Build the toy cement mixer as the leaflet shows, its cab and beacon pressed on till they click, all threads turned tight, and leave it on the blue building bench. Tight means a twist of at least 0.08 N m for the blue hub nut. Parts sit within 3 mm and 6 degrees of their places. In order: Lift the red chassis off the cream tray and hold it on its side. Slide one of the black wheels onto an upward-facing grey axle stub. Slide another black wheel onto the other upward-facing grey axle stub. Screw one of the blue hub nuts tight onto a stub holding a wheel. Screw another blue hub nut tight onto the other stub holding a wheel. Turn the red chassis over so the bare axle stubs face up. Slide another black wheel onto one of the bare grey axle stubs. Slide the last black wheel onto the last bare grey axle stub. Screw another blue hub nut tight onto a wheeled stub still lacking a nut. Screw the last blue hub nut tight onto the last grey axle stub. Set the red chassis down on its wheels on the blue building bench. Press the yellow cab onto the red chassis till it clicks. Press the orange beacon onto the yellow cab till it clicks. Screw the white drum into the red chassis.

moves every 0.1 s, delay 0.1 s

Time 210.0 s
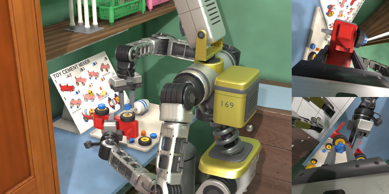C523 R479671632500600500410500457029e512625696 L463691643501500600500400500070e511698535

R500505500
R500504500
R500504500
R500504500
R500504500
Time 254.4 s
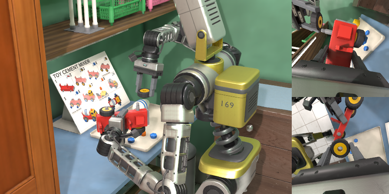C523 R495661645484597481422500562056e533618720 L477683636527500596500600500070e516700537

R487503484
R489505487
R492506491
R496505496
R499505498
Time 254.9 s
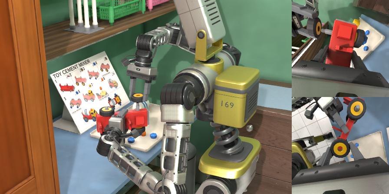C523 R489664638485597481422501562056e526619714 L477683636527500596500600500070e516700537

R501505500
R501505500
R500506500
R500508500
R500510500e500501500
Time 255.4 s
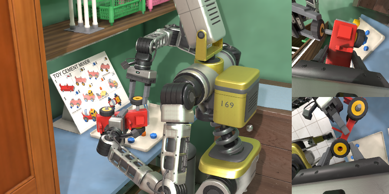C523 R489666637485597481422500562056e525620714 L477683636527500596500600500070e516700537

R500511500
R500510500
R501509500
R501507500
R500506500
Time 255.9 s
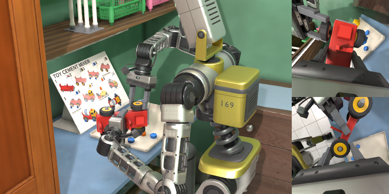C523 R489672637485597481422500562056e525622714 L477683636527500596500600500070e516700537

hold
R500501500
hold
hold
R500500500501500500510
R500500500501500500507
